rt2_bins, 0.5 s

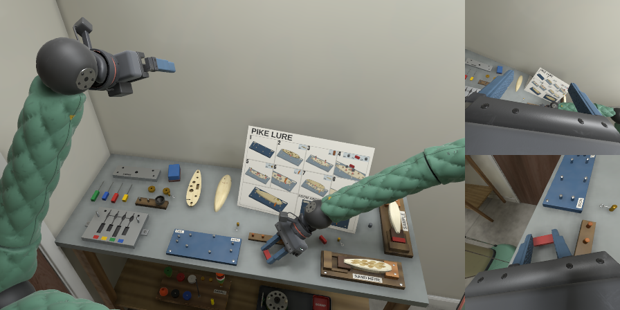R 565 281 882, -38 67 -64, 87 50 0, 38. L 559 564 1501, 83 -20 -52, 0 -93 36, 110. Base. Camera -59 242 1879, 72 16 -68, 20 -98 -3

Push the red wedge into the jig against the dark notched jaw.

0 131 88 172 127 128 103 190 128 128 128 128 128 128 0 128 128 128
